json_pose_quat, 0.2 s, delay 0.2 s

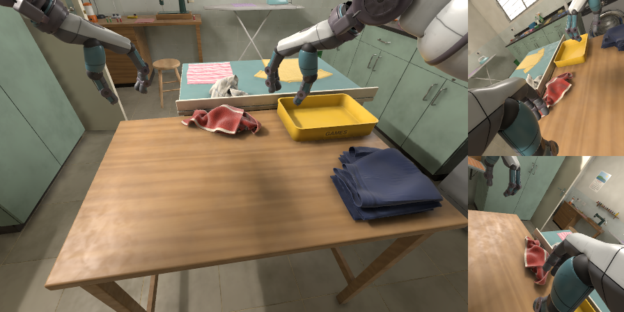R 735 -231 228, 8 5 -100, 85 53 9, 55, tips 22 20 153, 30 96 155, 6 96 155. L 790 160 235, 1 -2 -100, -62 78 -2, 54, tips 21 -22 153, 30 -96 154, 6 -96 155. Base. Head -10 42. Camera 258 -14 463, 73 -13 -67, -17 -99 0
{"right": {"position": [0.735, -0.231, 0.228], "rotation": [0.024, 0.485, 0.873, 0.040], "gripper": 0.055, "thumb": [0.022, 0.020, 0.153], "index": [0.030, 0.096, 0.155], "middle": [0.006, 0.096, 0.155]}, "left": {"position": [0.790, 0.160, 0.235], "rotation": [0.001, -0.329, 0.944, -0.012], "gripper": 0.054, "thumb": [0.021, -0.022, 0.153], "index": [0.030, -0.096, 0.154], "middle": [0.006, -0.096, 0.155]}, "base": [0.000, 0.000, 0.000], "head": [-0.173, 0.731]}

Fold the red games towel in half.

{"right": {"position": [0.759, -0.195, 0.195], "rotation": [0.048, 0.526, 0.846, 0.071], "gripper": 0.052, "thumb": [0.022, 0.021, 0.153], "index": [0.031, 0.095, 0.155], "middle": [0.006, 0.095, 0.155]}, "left": {"position": [0.849, 0.128, 0.207], "rotation": [0.004, -0.253, 0.967, -0.020], "gripper": 0.052, "thumb": [0.021, -0.021, 0.153], "index": [0.030, -0.093, 0.154], "middle": [0.006, -0.094, 0.155]}, "head": [-0.174, 0.731]}
